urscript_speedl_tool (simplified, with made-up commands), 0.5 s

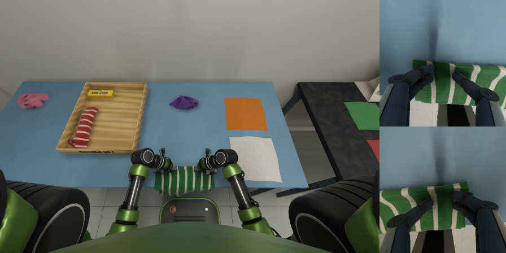R 84 862 215, 2 100 0, 100 -2 1, 34, tips 0 -26 146, 12 25 146, -12 25 147. L -128 862 217, -1 100 0, 100 1 1, 34, tips 0 26 145, 12 -24 146, -12 -25 146. Base. Head 0 60. Camera 880, 0 87 50, 100 0 0

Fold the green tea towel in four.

right: speedl(in_tool([-0.006, -0.002, 0.000, 0.01, 0.00, 0.01]), a=5)
right: rq_move(183)
right: set_thumb([0.000, -0.003, 0.001])
right: set_index([0.000, 0.000, 0.000])
right: set_middle([0.000, 0.000, 0.000])
left: speedl(in_tool([-0.005, 0.000, 0.000, 0.00, 0.00, 0.01]), a=5)
left: rq_move(180)
left: set_thumb([0.000, 0.000, 0.000])
left: set_index([0.000, 0.000, 0.000])
left: set_middle([0.000, -0.003, 0.001])
set_base([0.000, 0.000, 0.000])
set_head([0.00, 0.00])
